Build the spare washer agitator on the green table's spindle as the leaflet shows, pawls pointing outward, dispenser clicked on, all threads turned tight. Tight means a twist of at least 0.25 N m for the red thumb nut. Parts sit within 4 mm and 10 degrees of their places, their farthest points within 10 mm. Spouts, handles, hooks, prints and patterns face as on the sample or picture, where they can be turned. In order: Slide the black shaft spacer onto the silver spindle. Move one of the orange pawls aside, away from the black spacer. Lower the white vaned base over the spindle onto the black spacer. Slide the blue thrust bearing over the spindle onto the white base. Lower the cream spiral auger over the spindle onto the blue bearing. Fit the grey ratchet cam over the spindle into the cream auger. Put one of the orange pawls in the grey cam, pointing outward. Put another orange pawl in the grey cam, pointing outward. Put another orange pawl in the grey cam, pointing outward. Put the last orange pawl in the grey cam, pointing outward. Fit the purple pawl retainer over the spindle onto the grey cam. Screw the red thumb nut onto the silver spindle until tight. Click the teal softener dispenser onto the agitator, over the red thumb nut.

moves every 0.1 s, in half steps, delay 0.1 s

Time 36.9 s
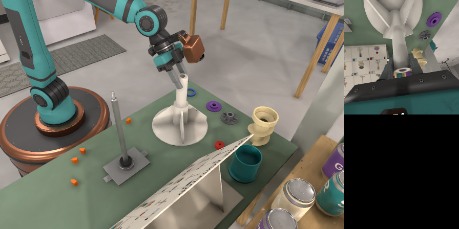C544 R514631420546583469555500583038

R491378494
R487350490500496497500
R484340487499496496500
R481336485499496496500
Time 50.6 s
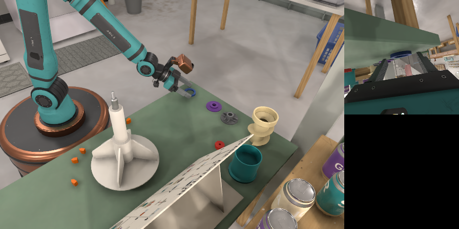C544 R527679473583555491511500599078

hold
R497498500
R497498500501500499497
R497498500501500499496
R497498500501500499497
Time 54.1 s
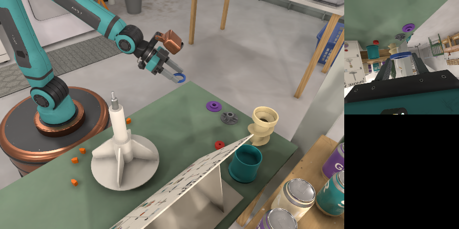C544 R511638445581554477528500596055

R433388393500522500500
R433388393499522499500
R433388393497522500500
R433390393497522500500
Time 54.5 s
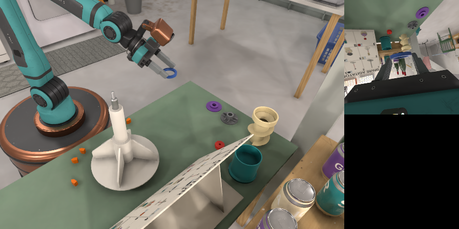C544 R501622428578554468539499592055

R433392393499522501500
R432394392500524500500
R431400388500524500500
R426406384500526500500
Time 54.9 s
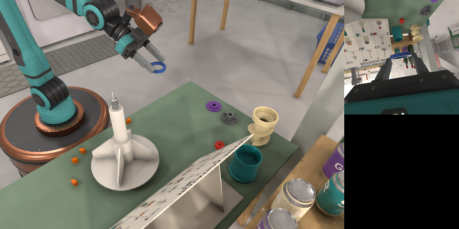C544 R491606412573554459549500587055

R423416378499526499500
R419430374497528500500
R418446370497528500500
R419468371499528501500
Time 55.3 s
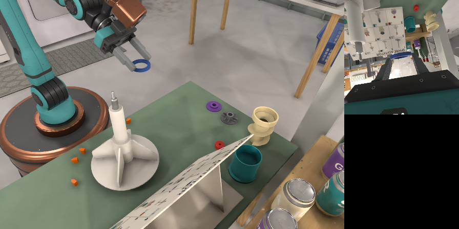C544 R480594394567554450560500580055

R423488378500526500500
R436504399500522500500
R448514422500516500500
R465516447497512500500
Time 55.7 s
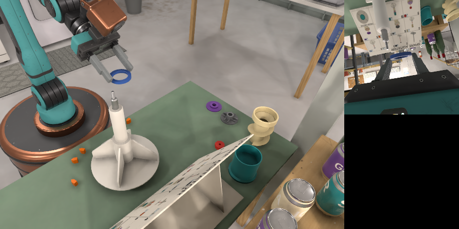C544 R469591376560555442570499572055

R477514466
R487508482
hold
R497500497500502500500
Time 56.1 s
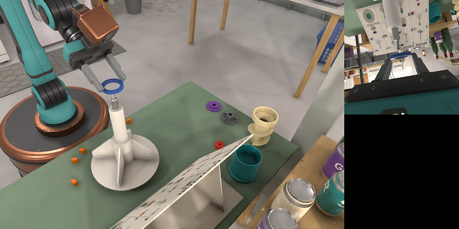C544 R466594370558554439572500569055

hold
hold
hold
hold
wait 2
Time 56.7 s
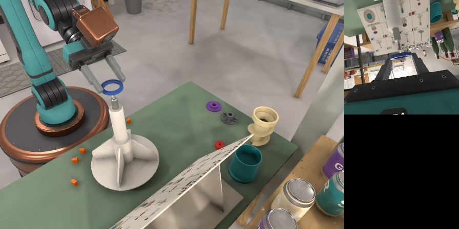C544 R466594370558554439573500568055

R499498504
hold
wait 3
R499514501
R499534504501500501500
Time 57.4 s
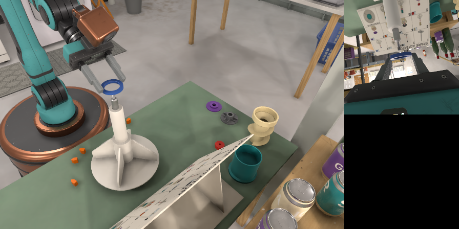C544 R466594370558554439573500568055

R499558504
R499572504
R497574503
R499566501
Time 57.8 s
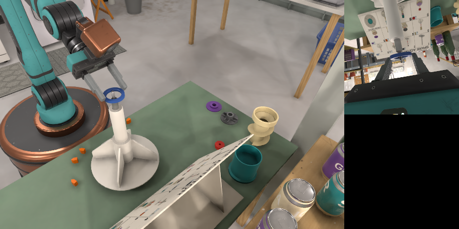C544 R466602370557555439573500568055

R499550501
R499536501
R499530501499500499500
R499528501494500494500
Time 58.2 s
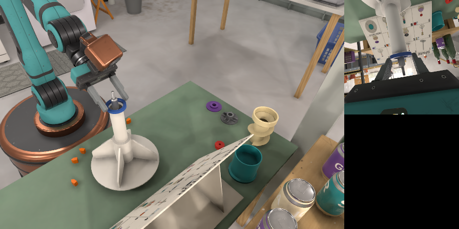C544 R466611370557555439573500568055

R499538501487500487500
R497548503480500480500
R497558503477500481500
R497566503479500482500
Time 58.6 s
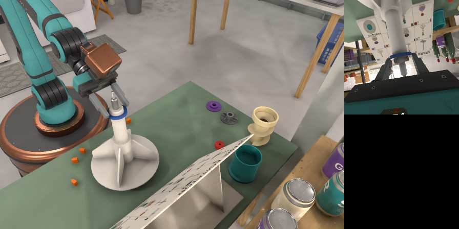C544 R466617370561547436573500568055

R497576503
R499584501494500494500
R499580501500500500500
R499574501
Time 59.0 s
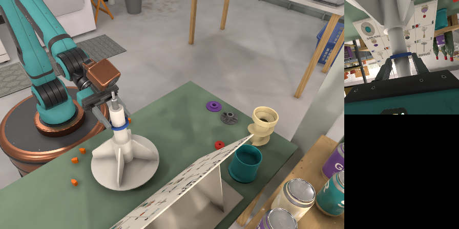C544 R466629371563538433573500569055

R499556501503500503500
R499542501
R499532501
R499528501
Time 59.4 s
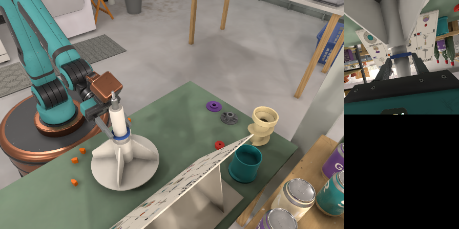C544 R466638371563540433573500569055

R499524501
R499518501
R499512501
hold
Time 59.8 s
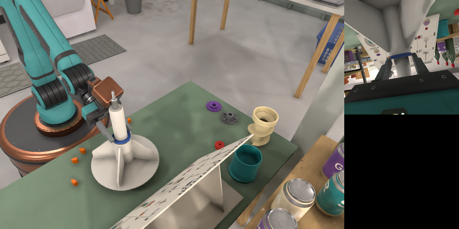C544 R466642371563540433573500569055

hold
hold
R499498501
hold
hold
hold
R499498501500500500500
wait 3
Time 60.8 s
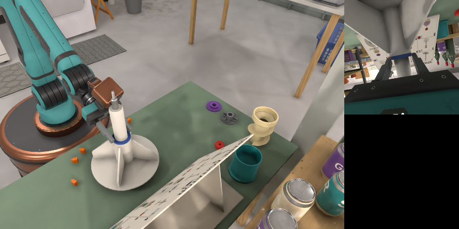C544 R466642371563540433573501569055

R499498501500500500513
hold
hold
hold
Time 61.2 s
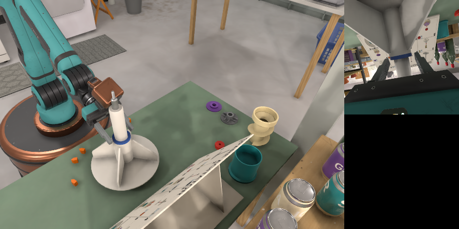C544 R466642371563540433573501569068

R496496504
R485492516
R471486533501500499500
R454478553
R446474570504498501500
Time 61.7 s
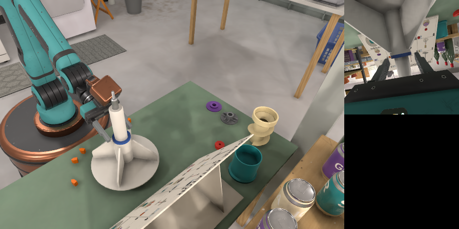C544 R463641373563540433573500569068

R456476585511496511500
R474478595520492520540
R501488593529488528500
R527494587532484534500
